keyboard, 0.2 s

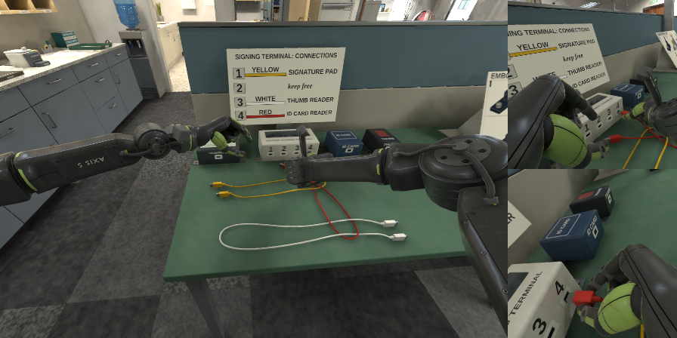R 209 418 575, -5 53 85, 100 -1 6, 5, tips 15 31 124, 16 58 125, 7 45 62, -10 43 56, -22 42 50. L -25 291 456, 73 68 10, -37 52 -77, 16, tips 15 -25 125, 15 -69 126, 7 -44 74, -10 -40 66, -22 -39 60. Base. Head 5 39. Camera 452, 0 63 78, 100 0 0

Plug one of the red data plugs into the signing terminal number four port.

R> w3 x5
